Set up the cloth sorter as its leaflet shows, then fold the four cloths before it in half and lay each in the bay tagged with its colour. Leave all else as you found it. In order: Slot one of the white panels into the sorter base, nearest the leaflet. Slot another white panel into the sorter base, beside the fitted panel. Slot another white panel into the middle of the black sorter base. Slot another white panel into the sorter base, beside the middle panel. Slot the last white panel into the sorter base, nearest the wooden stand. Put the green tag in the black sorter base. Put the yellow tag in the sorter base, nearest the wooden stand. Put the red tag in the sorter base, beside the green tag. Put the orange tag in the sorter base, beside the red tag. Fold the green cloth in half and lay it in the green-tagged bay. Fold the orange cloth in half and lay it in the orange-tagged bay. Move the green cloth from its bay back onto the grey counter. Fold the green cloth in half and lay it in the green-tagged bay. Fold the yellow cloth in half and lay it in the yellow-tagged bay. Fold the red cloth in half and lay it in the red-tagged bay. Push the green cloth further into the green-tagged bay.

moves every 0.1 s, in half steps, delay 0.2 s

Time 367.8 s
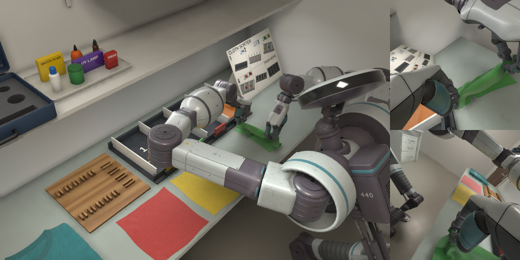C539 R595761563499600499434499425000t521540652i530557653m506555652e720715610 L561762594501600501434502425000t519448652i530435654m506440653e481703481

R500498502
hold
R502500500500500502500
hold
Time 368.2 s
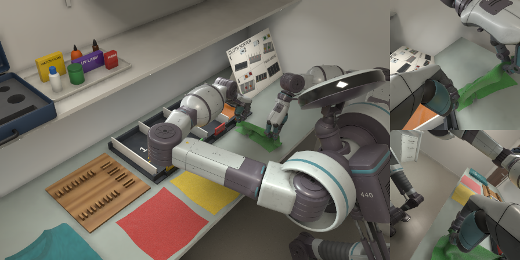C539 R596760564499600499434499425000t521540652i530557653m506555652e720715609 L560760595501600502434502425000t518448652i530435654m506440653e481701481

R500500500
L498502500
hold
hold
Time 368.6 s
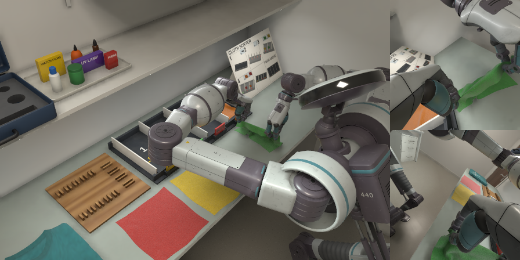C539 R596760564498600499434498425000t521540652i530557653m506555652e721715609 L561760595500600501433501425000t518448651i530436654m506439654e481701481

R500500500 L500500500
R498500500
L498500500
hold
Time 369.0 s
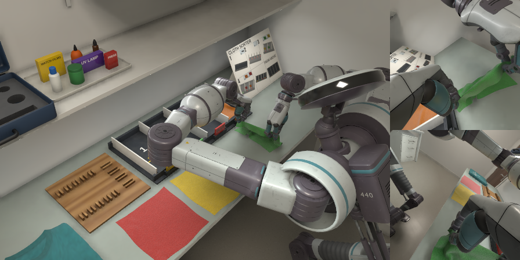C539 R596760564498600499434498425000t521540652i530557653m506555652e721715609 L560760595501600501434502425000t518448651i530436654m506439654e481702481

hold
hold
R504494502 L502494502
R506488504 L506488504502500498500e502490502
R508480506 L508480508
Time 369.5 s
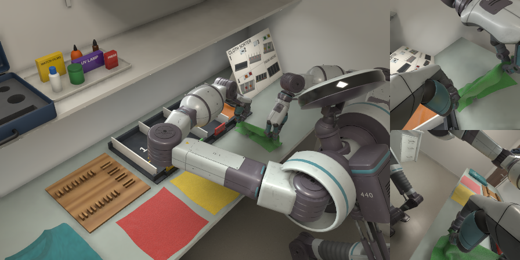C539 R596760564498600499434498425000t521540652i530557653m506555652e721715609 L560760595501600501434502425000t518448651i530436654m506439654e480702480

R510474506500500498500 L510476508504500496500
R514468508 L514470510504500496500
R516462512 L516464512504500496500
R518460514 L516460514504500496500
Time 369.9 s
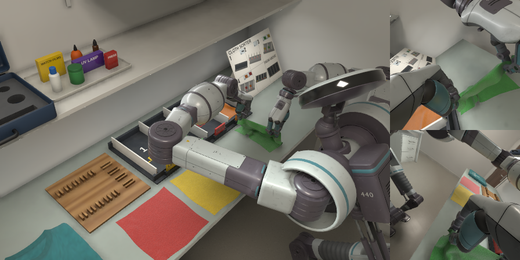C539 R597756565499600499434498425000t521540652i530557653m506555652e722713609 L562756596503600503434504425000t518448651i530436654m506439654e481700481

R518460512 L516460512504500496500e506484510
R516460510502500498500 L516460512504500496500e504480506
R514458512 L516460512506500496500
R514458512 L514460512506500494500
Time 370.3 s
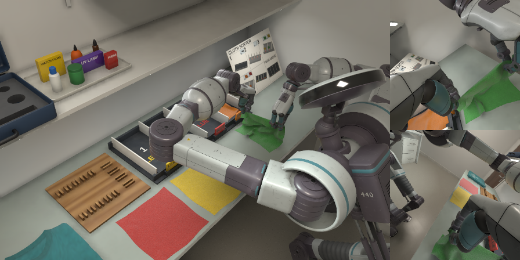C539 R601748568499600499434499425000t521540652i530557653m506555652e726710607 L565749599505600506434508426000t518448651i530436654m506439654e482698483

R514460512 L514460512504500494500
R514460512 L512460512504500494500
R512458512 L512458512506500494500
R512458512 L510460512506500496500e502486502
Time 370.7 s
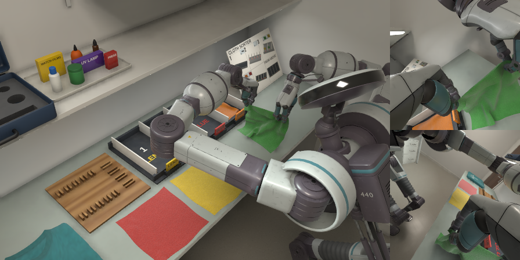C539 R604739570500600500434500425000t521540652i530557653m506555652e727707606 L568740602509599510434513426000t518448652i530436654m506439654e483695485

R510458512e502488500 L510460510506500496500e504484504
R510462510 L510462510504500494500e504486504
R508468508 L508468508504500494500e502494502
R506478506 L504478506e500498500
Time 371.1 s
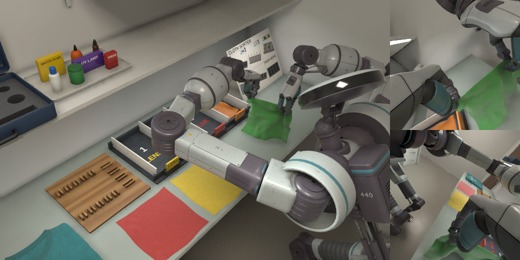C539 R606730573500600500434500425000t521540652i530557653m506555652e728705605 L571731604512598514434518427000t518448652i530436654m506439654e484693486

R504484506 L504486504502500498500
L502490504
hold
hold
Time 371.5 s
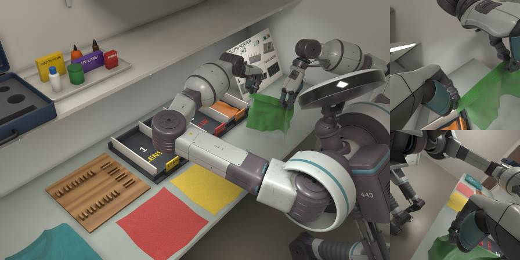C539 R608725574500600500434500425000t521540652i530557653m506555652e728704605 L572726606515598516435522427000t518448651i530436654m506439654e484692486

hold
hold
hold
R502500500
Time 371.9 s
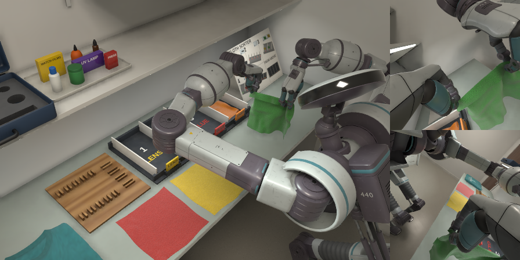C539 R608725574500600500434500425000t521540652i530557653m506555652e728704605 L572725606515598516435522427000t518448651i530436654m506439654e484692486

L502500500
hold
hold
hold
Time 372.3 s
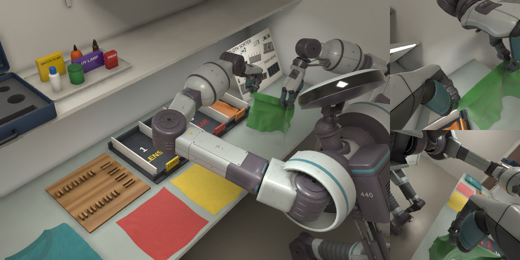C539 R608725574500600500434500425000t521540652i530557653m506555652e729704605 L572725606515598516435522427000t518448651i530436654m506439654e484692486

hold
hold
hold
hold
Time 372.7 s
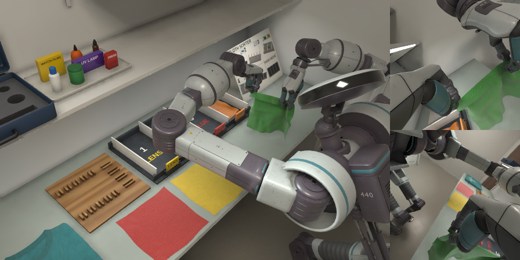C539 R608725574500600500434500425000t521540652i530557653m506555652e729704605 L573725606515598516435522427000t518448651i530436654m506439654e484692486

hold
hold
hold
hold
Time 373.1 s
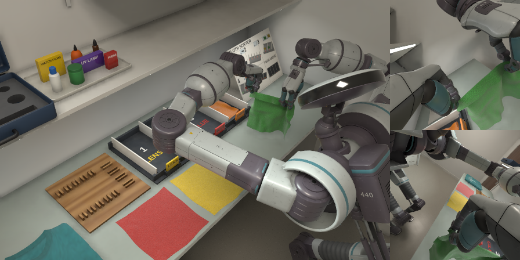C539 R608725574500600500434500425000t521540652i530557653m506555652e729704605 L573725606515598516435522427000t518448651i530436654m506439654e484692486

hold
hold
hold
hold
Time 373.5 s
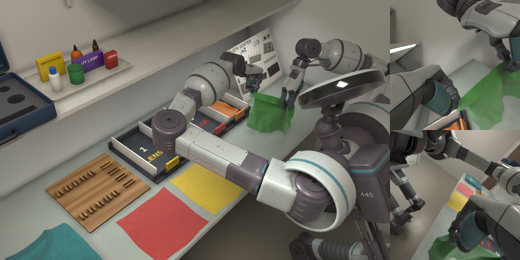C539 R608725574500600500434500425000t521540652i530557653m506555652e729704605 L573725606515598516435522427000t518448651i530436654m506439654e484692486

hold
hold
hold
hold
